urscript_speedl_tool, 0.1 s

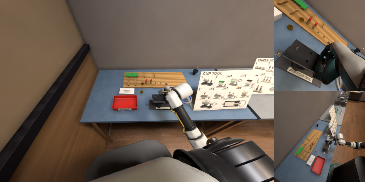R 212 560 408, 0 100 0, -2 0 100, 8, tips 18 30 107, 18 62 108, 6 44 66, -10 40 59, -21 41 53. Base. Head -15 50. Camera 663, 0 77 64, 100 0 0

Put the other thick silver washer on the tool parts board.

speedl(in_tool([0.000, 0.002, -0.039, 0.00, 0.00, 0.00]), a=5)
rq_move(255)
set_thumb([0.000, 0.000, 0.000])
set_index([0.000, 0.000, 0.000])
set_middle([0.000, 0.000, 0.000])
set_ring([0.000, 0.000, 0.000])
set_little([0.000, 0.000, 0.000])
set_base([0.000, 0.000, 0.00])
set_head([0.00, 0.00])
